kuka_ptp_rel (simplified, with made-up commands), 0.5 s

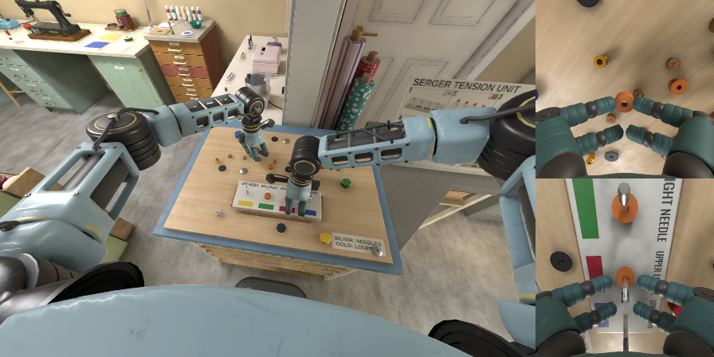R joints 103 18 -121 106 95 -61 84, 397 -35 37, 0 0 -100, 100 0 0, 25, tips 19 -21 109, 19 21 110, -19 18 108, -19 -18 107. L joints 80 23 -93 65 -96 80 -93, 573 132 37, 1 0 -100, -73 -69 -1, 16, tips 19 16 108, 19 -17 108, -19 -9 105, -19 9 105. Torso joints 718. Base. Head 9 56. Camera 126 11 556, 55 8 -83, 15 -99 0

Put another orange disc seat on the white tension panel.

R: PTP_REL {A1 8.55, A2 10.29, A3 1.77, A4 10.37, A5 4.85, A6 -4.90, A7 -6.23}
R: GRIP(31.6)
R: SET_middle({middle_x 0.0, middle_y 1.4, middle_z 0.5})
R: SET_ring({ring_x 0.0, ring_y -1.4, ring_z 0.5})
L: PTP_REL {A1 2.39, A2 15.25, A3 0.21, A4 34.64, A5 -1.22, A6 3.56, A7 22.53}
L: GRIP(2.0)
L: SET_thumb({thumb_x 0.0, thumb_y 0.6, thumb_z 1.2})
L: SET_index({index_x 0.0, index_y -1.1, index_z 1.1})
L: SET_middle({middle_x 0.0, middle_y -1.1, middle_z 0.4})
L: SET_ring({ring_x 0.0, ring_y 1.1, ring_z 0.5})
SET_torso({t1 1.1})
